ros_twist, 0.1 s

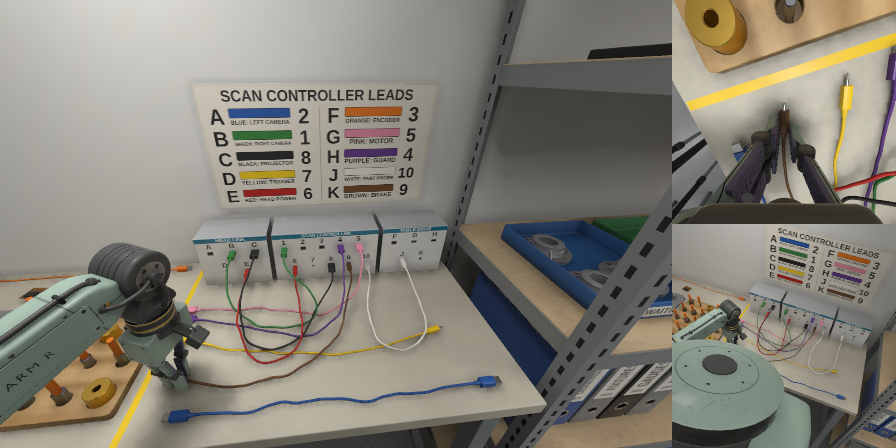R 561 246 10, 1 3 -100, 95 -31 0, 12. Base. Camera 246 -10 490, 86 -10 -49, -11 -99 0

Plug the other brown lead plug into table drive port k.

twist: {linear: {x: -0.001, y: 0.001, z: 0.038}, angular: {x: 0.00, y: 0.00, z: 0.00}}
gripper: {position: 0.000}
cmd_vel: {linear: {x: 0.000, y: 0.000}, angular: {z: 0.00}}
